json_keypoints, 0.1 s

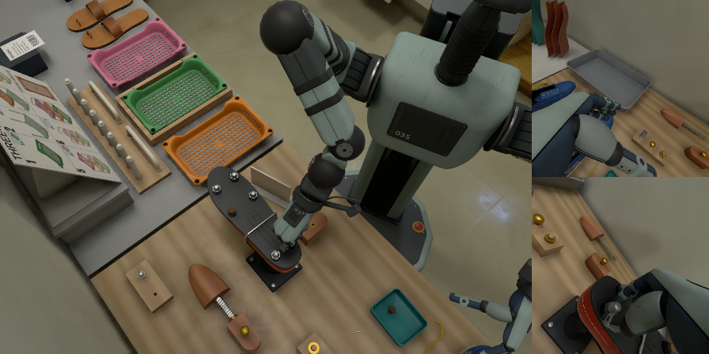R 452 -169 186, 1 -1 -100, 95 -32 1, 8, tips 14 25 104, 13 54 105, 6 38 52, -8 36 47. L 529 157 355, 24 -75 -61, -78 -52 33, 81, tips 13 10 103, 18 -89 104, 3 -89 105, -11 -90 102. Base. Camera 775 -75 1093, -43 -21 -88, -43 90 0
{"right": {"points": [450.9, -167.3, 305.6, 438.7, -164.4, 185.4, 465.6, -173.4, 185.8], "thumb": [13.6, 24.8, 104.3], "index": [13.3, 53.8, 104.7], "middle": [5.8, 37.6, 52.5], "ring": [-8.2, 35.7, 46.5]}, "left": {"points": [500.0, 247.1, 428.6, 489.8, 130.4, 372.0, 568.7, 183.2, 338.5], "thumb": [12.6, 10.3, 103.3], "index": [17.8, -89.0, 104.3], "middle": [3.4, -89.5, 105.3], "ring": [-10.6, -90.1, 102.1]}, "base": [0.0, 0.0, 0.000]}

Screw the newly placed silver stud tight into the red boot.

{"right": {"points": [452.0, -168.1, 305.2, 436.1, -169.9, 185.1, 469.6, -170.0, 185.4], "thumb": [14.6, 20.9, 103.2], "index": [13.3, 56.4, 104.8], "middle": [5.8, 37.7, 52.4], "ring": [-8.2, 35.3, 46.9]}, "left": {"points": [500.2, 247.2, 428.5, 490.0, 130.5, 371.9, 568.8, 183.2, 338.3]}, "base": [0.1, 0.2, 0.000]}
